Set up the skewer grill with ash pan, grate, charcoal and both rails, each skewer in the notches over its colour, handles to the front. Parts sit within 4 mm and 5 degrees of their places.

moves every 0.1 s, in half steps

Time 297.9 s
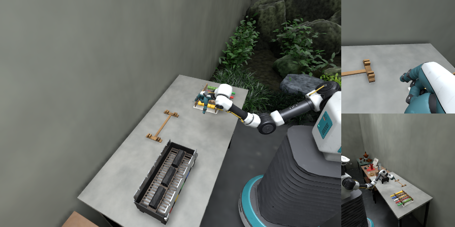C544 R533703484465594497468491594071t516488623i515603625m506544575r490540566l479539560e619706437

B493512436
B493511443
B494509451
B495507459
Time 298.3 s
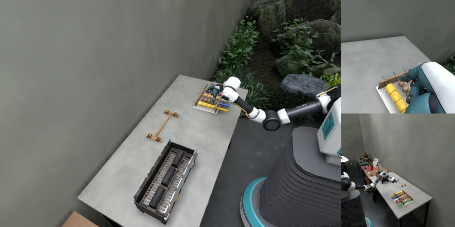C544 R551703502465594503483491598071t516488623i515603625m506544575r490540566l479539560e629706443

B496506468
B497504478
B499502489
hold
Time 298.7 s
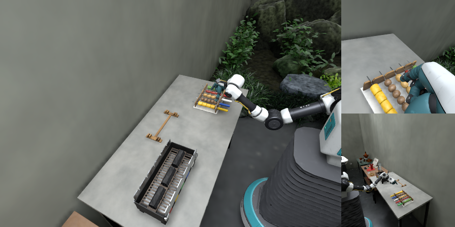C544 R558703508465594505489491599071t516488623i515603624m506544575r490540566l479539560e633706445

hold
hold
hold
hold
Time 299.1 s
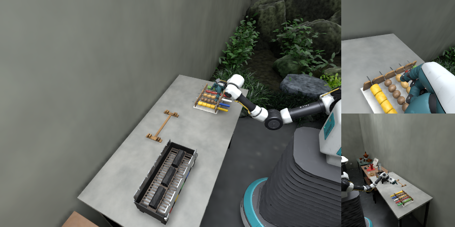C544 R558703508465594505489491599071t516488623i515604624m506544575r490540566l479539560e633706445

hold
hold
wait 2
R514510512500506504500t500504502i500498501
R529526531500512506500t500519502i500488501
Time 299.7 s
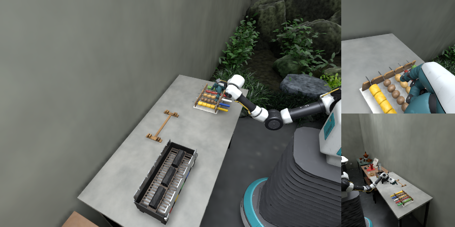C544 R559705510464593506491491599068t515490624i515602625m506544575r490540566l479539560e634707445

R544542547499520513500t500517502
R549548556498528516500i500489500
R551552557498532521500t499509499i499490499
R549550554498534521500t499510500i499489500
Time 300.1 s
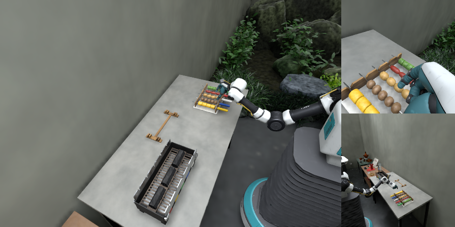C544 R568715521455589512511492599041t515509625i515585625m506544575r490540566l479539560e642715450

R548548552498534521500t500511500i500488500
R548546552498534521500t500510500i500488500
R549550554499534519500t500509500i500495500
R549552554497532518500t500502500i500495500
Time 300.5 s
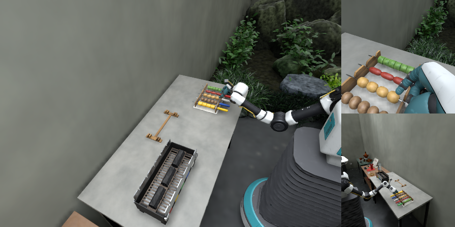C544 R577725533447582522534497594023t515521625i515574625m506544574r490540566l479539560e651722454

R543546549499524514500t500503500
R534534539500516511500t501503499i501495499m500500499
R520516521500508504500t501511498i501489498m500500497r500501498l500500498
R509504506t500503499i500497499m499500500r500501500l500500499
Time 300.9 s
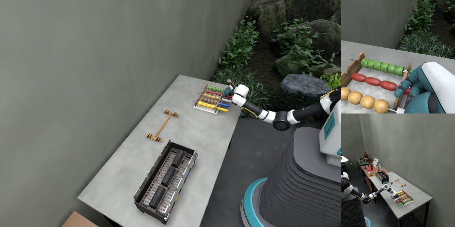C544 R583732540444579527544500590012t516527624i516565624m506544572r490541565l479539559e658725459

Rt500507499i500494499m500500499r500500498l500500499
Rt499495501i499506501m500500502r500500501l500500501
Ri499505501
hold
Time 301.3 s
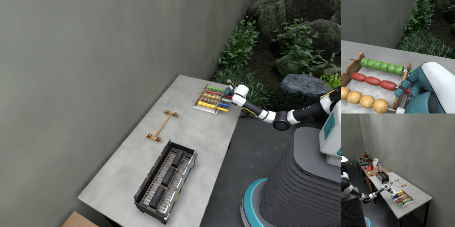C544 R583732540445579527544500590017t515524624i515569625m506544574r490541566l478539559e658725459

R501498498
R501510507500502500500
R502526516500504500500
R501542513
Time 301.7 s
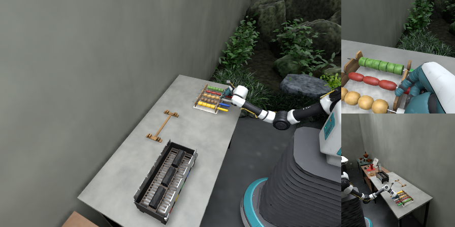C544 R583736542445579528545500589019t515523624i515570625m506544574r490541566l478539559e658725460

R502548505
R503542499
R501546498
R496544500t497501500
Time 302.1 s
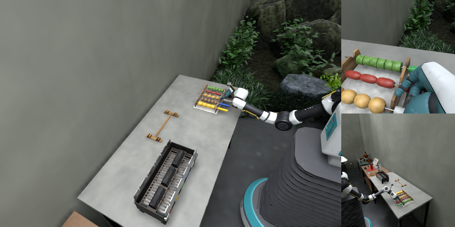C544 R584738542443577529545500589019t519523624i516569625m506544574r490541566l478539559e660726460

Rt496503500i500499500
Rt496508499i500495500m500500497r500500498l501500498
Rt498512498i501491499r500500497
Rt498514497i501489498m500500497r500500497l501501497
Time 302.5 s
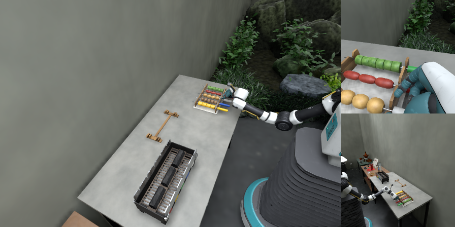C544 R585739542444577529545499589014t517526624i516566624m506544572r490541564l479539558e661726460

R489542500t499516497i501487497m500500497r500500497
R486544499t499512497i501488497m500500497r500500497l501500498
R483546495t500508498i501491498m500500497r500500497l500500498
R480550490493498497500i500493499m500500497r500500497l500500498
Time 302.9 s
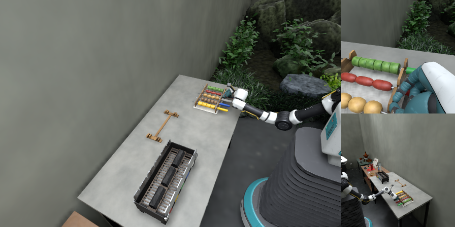C544 R586740544445577531546498589000t516541620i518554619m506544568r490541560l479540555e661726460

R479548487t500503500m500500497l500500498
R478546489491498496500i500498502m500500497r500501497l500501498
R480546490t500504499i500498502m500500497l500501498
Rm500501498
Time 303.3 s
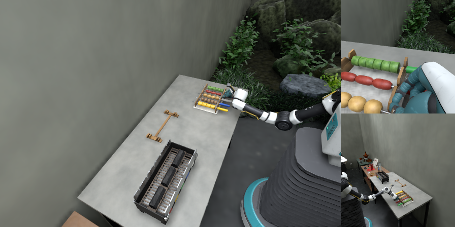C544 R585740544445577531547498588000t516541621i518552619m506544564r490541557l479541552e660726460

R493502502500500500500t500504498i499497502m500501498r499501499l500501499
Rm500501499l500501499
Rt501505499i500497501r500501499
Rt501508498i500497500r500501499
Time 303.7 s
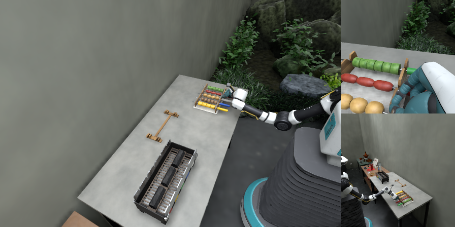C544 R585740544445577532547497588000t516539622i518550620m506545563r490542556l478542551e661727460

Rt501508498
Rt500502499i500502502m500501498r500501498l500501499
Rt499495501i498509504m500501499r500501499
Rm500500502r500500501l501499501
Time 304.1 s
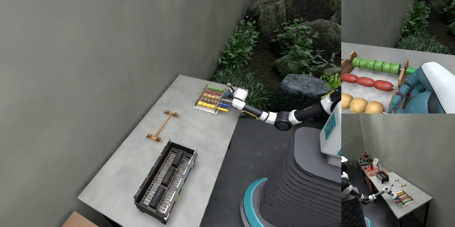C544 R585739544445577532547498588000t515537622i517550621m507546561r490543555l478543550e661727460

Rt500497501m500499504r500499503l501498503
Rt500503500i499505503m500499505r500498504l501498504
Rt501510497i500500501m500499503r500499502l500499502
Rt502513496i501497500m500500499r500501500l500501500
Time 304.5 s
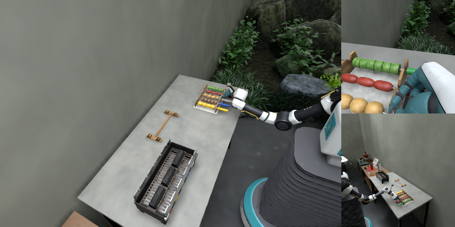C544 R585739544445577532547498588000t515538622i518549621m507544566r490542559l478540554e661726460

Rr500501498l500501498
R494510498t500501500i499506503m500500497r500501497
Rt500497501i498510504m500500498
Rm500500501r500500501l500500501
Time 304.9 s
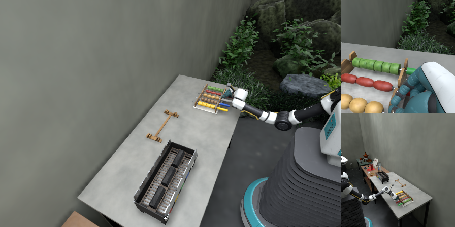C544 R585739544445577532547498588000t515536623i518549621m507544563r490543556l478541552e661727460

Rm500500503r500499503l501499502
Rt500502499i498508503m500499504l501499502
Rt501508497i500502501
Rt502514495i501497499m500500499r499500499l500501500
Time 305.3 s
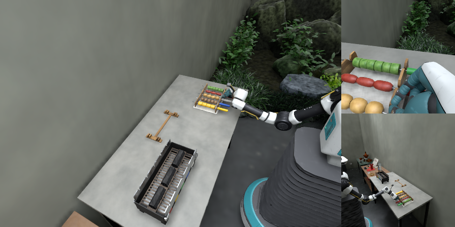C544 R585740544445577532547498588000t515538622i518549621m507544567r490542559l479540554e661727460

Rt501510497i500499500m500500497r499501498l500501498
Rt500501500i498507503r500501497
Rt500497501i498510504m500501498r500501498
Rm500501501r500500501l500500501
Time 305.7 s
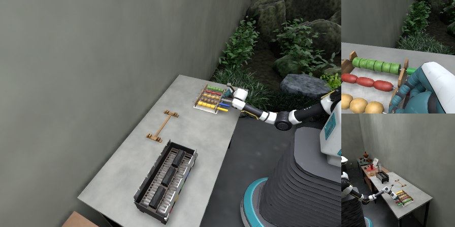C544 R585739544444577532547498588000t515537623i518550621m507544564r490543557l478541552e661727460

Rm500500502r500499502l500499502
Rt501506498i499504502m500499503r500499503
Rt501512496i500498500m500500501r500500501
Rt502513495i501497499m500501498r500501499l501501499
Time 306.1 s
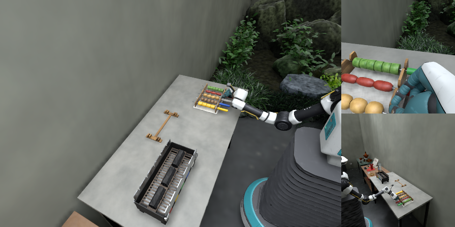C544 R585740544444577532547498588000t515539622i518549621m507544566r490542559l478540554e661727460

Rt501503499i499505502m500500497r500501497l501501498
Rt500497501i498510504m500500497
Rm499500500r499500500
Ri498510504m500500502r500499502l500499501
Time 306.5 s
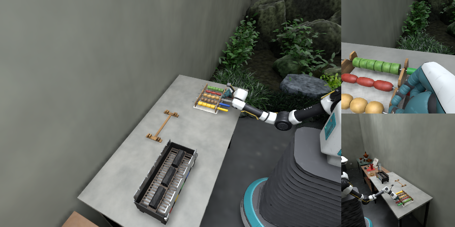C544 R585739544444577532547498588000t515536623i518550621m506544564r490542557l479541552e661727460

Rt501502499i499507503m500500504r500499503l500499502
Rt501509497i500502501m500500502r500500502
Rt502513495i501498499m500500499r500501499l500501500
Rt501508497i500501501m500500497r500501497l500501498
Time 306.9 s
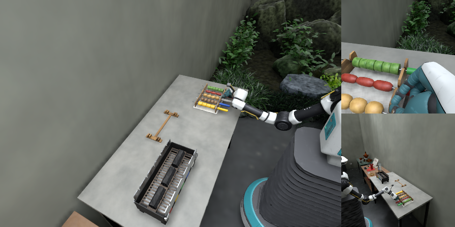C544 R585740544445577532547498588000t515540622i518549620m507544566r490542559l478541553e661727460

Rt500498501i498510504
Rt500497501i498511505
Rm500500501r500500501l501500501
Rt501502499i499508503m500500503r500499503l501499502
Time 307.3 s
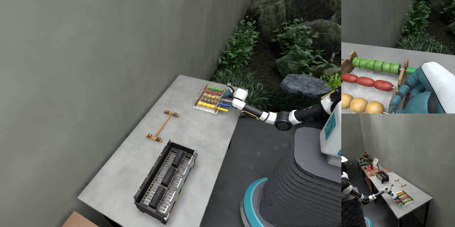C544 R585739544444577532547498588000t515537623i518550621m507544565r490542558l478541552e661727460

Rt502509497i500502501r500499502
Rt502513495i501498499m499500500r500500499l500500499
Rt501508498i500501501m500500497r500501497
Rt500498501i498510504l500501498
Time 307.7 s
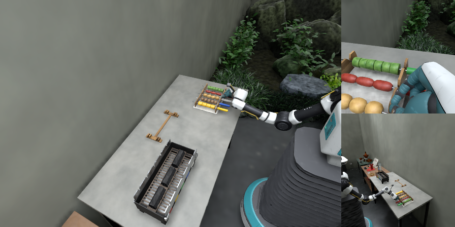C544 R585740544445577532547498588000t515539622i518550620m506544564r490542557l478541552e661727460

Rt500496501i498511505m500500499l500501500
Rm500500502r500500501l500500501
Rt501502500i499508504m500500503r500499503l501499502
Rt501509497i499502501
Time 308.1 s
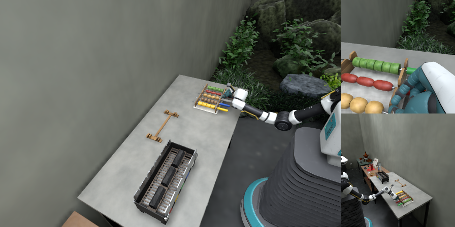C544 R585740544444577532547498588000t515537623i518550621m506544566r490542559l479541553e661727460

Rt501513495i500498499m500500499r499500500l501500500
Rt501508497i500502501m500500497r500501497l500501498
Rt500498501i498511505
Rt500496501i498512505m500500499r500501499
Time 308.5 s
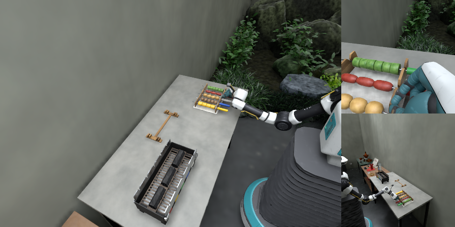C544 R585740544444577532547498588000t515538623i518550621m507544564r490543557l478541551e661727460

Rm500500502r500500501l500500501
Rt501502499i499509503m500500503r500499503l500499503
Rt502509497i500503501
Rt502513496i501499500m500500499r499500500l501500500
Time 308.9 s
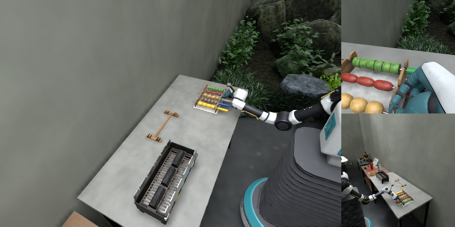C544 R585740544445577532547498588000t515539622i518550620m507544566r490542559l478540554e661727460

Ri500499500r499501498l500501498
Rt500502499i498507503m500500497r500501497l500501498
Rt500496501i498512505m500501498l500501498
Ri498512505m500500501r500500501l501500500
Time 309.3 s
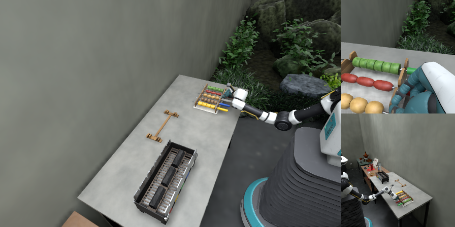C544 R585740544444577532547498588000t515537623i518550621m507545563r490543557l478542551e661727460

Rm500500503r500499502l501499502
Rt501505499i499506503m500499503r500499503
Rt501512496i500501500m500500501r500500501
Rt501512496i500499500m500500498r500501499l500500499
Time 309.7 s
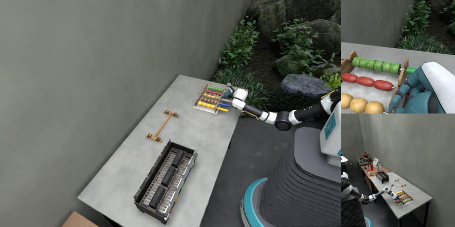C544 R585740544444577532547498588000t515540622i518550620m507544566r490542559l479541553e661727460

Rt501507497i500503501m500500497r500501497l500501498
R495506496t501502499i499507503m500500498r500500498
R498498495t500496500i498513504m500500502r500499501l501499501
R501490492t500487502i498521506m500500505r500497504l501497504
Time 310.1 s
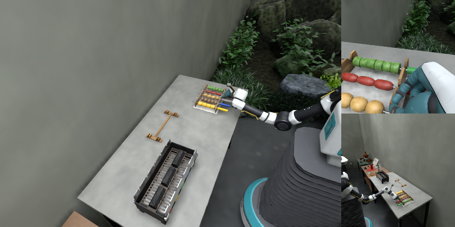C544 R585739544445577531547498588000t515538622i517555621m507544565r490542558l479540553e661727460

R505486487497498497500t499483502i497524505m499499509r500498507l500499504
R507486481495498496500t500487502i498520504r500499506l500499503
R507490481494496498500t500492501i499509501m500500502
R507490483496498499500i499500500m500500502r500500502l500500502
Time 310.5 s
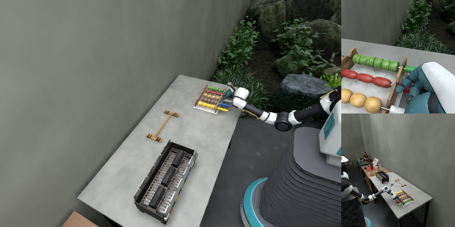C544 R586738541446579528545500589023t515523624i515577626m506543572r490540565l479539557e661727459

R506494490498498499500i500496499l500500502
R502494494m500500502
Rt500501500l501500502
hold
Ri500499500
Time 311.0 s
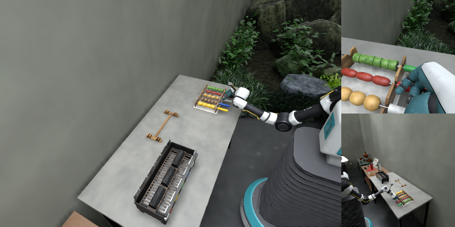C544 R586738540446579527545500589020t515523624i515574626m506543574r490540566l479539560e662727458

hold
R503500497
R505514498
R507526499502500501500
R507530499
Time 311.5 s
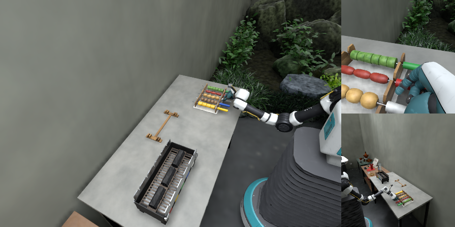C544 R587742540445579528545500589020t515523624i515573626m506543574r490540566l479539560e663728458

R503522497
R501510498
hold
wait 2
R501498496499502502500t500504500i500497500
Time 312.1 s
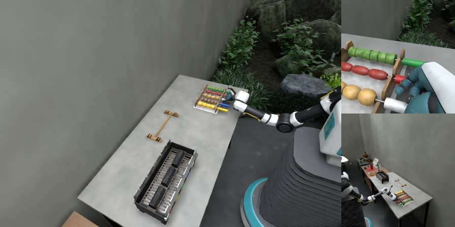C544 R587744540445579528545500589020t515523624i515573626m506543574r490540566l479539560e664729457

R501502496
Rt500504500i500497500
R501498496t500504500i500497500
Rt500504500i500497500
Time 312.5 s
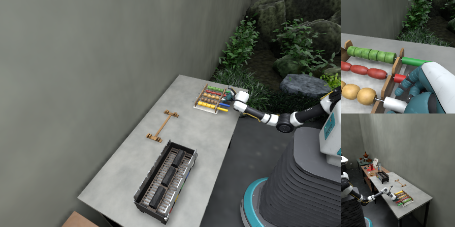C544 R588745540445579528546500589014t515528624i515570626m506543574r490540566l479539560e664729457

Rt500504500i500497500
Rt500504500i500497500
Rt500504500i500497500
Rt500499500i500497500
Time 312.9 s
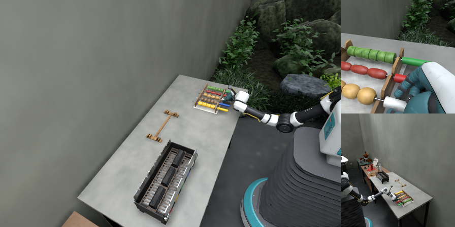C544 R588745540445579528546501589008t515531625i516566626m506543574r490540566l479539560e664729457

Ri500497500
Ri500497500
R503498499i500496500
hold
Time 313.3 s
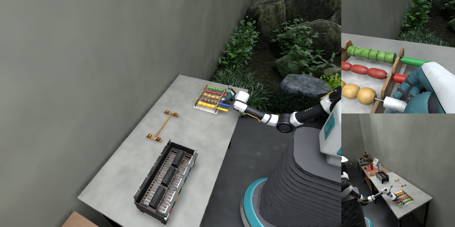C544 R588745540445579528546501589008t515530625i516563626m506543574r490540566l479539560e664729457

R501498498i500496500
Ri501496500
Rt500501500i500498500
Rt500506499i501495498m500500499l500500499
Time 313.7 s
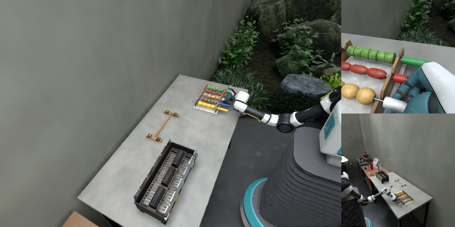C544 R588745540445579528546500589007t515530625i516560626m506543574r490540566l479539560e664729457

Rt500511497i501490496m500500497r500500498l500500498
Rt501514496i502487495r500500497l500500497
Rm500500497r500500497
Ri502489496m500500497r500500497l501501497
